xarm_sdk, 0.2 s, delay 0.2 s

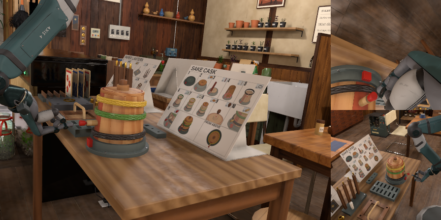R 318 179 85, 94 33 -11, -24 42 -87, 0, tips 22 44 81, 18 46 124, 6 44 74. Base. Camera 360 -691 323, 26 94 -20, 96 -25 9
arm.set_servo_cartesian([318.5, 178.5, 84.7, -96.9, 28.3, -74.0])
arm.set_gripper_position(0)
arm.move_thumb(21.6, 43.9, 80.9)
arm.move_index(17.6, 45.9, 123.8)
arm.move_middle(6.2, 43.6, 74.4)
base.move(0.0, 0.0, 0.0)

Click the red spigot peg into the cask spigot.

arm.set_servo_cartesian([321.8, 180.7, 88.3, -106.8, 21.4, -76.4])
arm.move_thumb(21.4, 44.5, 80.8)
arm.move_index(17.7, 47.9, 124.8)
arm.move_middle(6.2, 43.5, 74.0)
base.move(0.1, 0.0, 0.0)
